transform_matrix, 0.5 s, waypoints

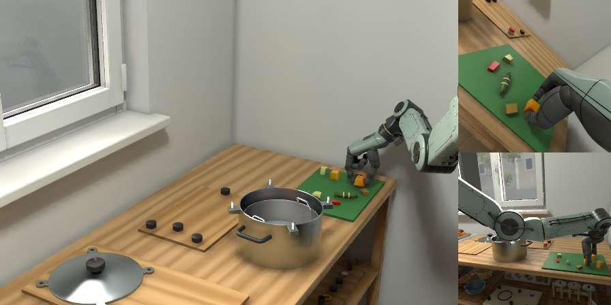R 638 -400 822, 0 0 -100, 89 45 0, 14, tips 19 31 148, 21 75 150, 8 53 84, -13 48 75. Base. Camera -448 1210 1662, 67 -64 -37, -68 -73 2
matrix: -0.452 0.892 0.000 0.638 0.892 0.452 0.002 -0.400 0.002 0.001 -1.000 0.822; gripper: 0.014; thumb: 0.019 0.031 0.148; index: 0.021 0.075 0.150; middle: 0.008 0.053 0.084; ring: -0.013 0.048 0.075
base: 0.000 0.000 0.000

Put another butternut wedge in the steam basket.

matrix: -0.395 0.919 0.001 0.628 0.919 0.395 0.000 -0.328 0.000 0.001 -1.000 0.864; gripper: 0.000; thumb: 0.020 0.040 0.147; index: 0.022 0.067 0.148; middle: 0.008 0.053 0.077; ring: -0.013 0.050 0.069
